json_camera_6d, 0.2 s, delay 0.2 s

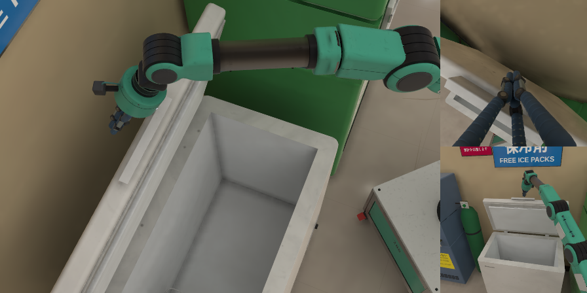R -250 -46 1316, -47 43 77, -69 -73 -1, 2. Camera 2487, -7 -43 -90
{"arm": {"position": [-0.250, -0.046, 1.316], "rotation": [-0.557, 0.539, -0.633, -0.687, -0.727, -0.014], "gripper": 0.002}}

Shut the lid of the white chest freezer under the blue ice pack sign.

{"arm": {"position": [-0.234, -0.022, 1.353], "rotation": [-0.555, 0.536, -0.636, -0.684, -0.729, -0.018], "gripper": 0.000}}
